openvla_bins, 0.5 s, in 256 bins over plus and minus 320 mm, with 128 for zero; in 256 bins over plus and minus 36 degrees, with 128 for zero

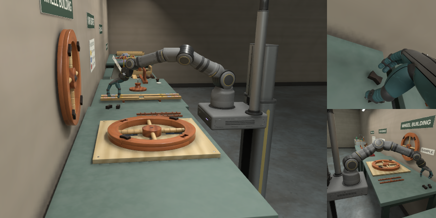R -290 -79 1750, -7 99 13, -90 -12 41, 52, tips 12 7 104, 18 71 105, 4 72 106. Base. Camera 463, 1 -97 -26

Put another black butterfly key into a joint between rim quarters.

119 141 140 126 124 128 166 128 128 128 128 128 128 128 128 128 128 128 128
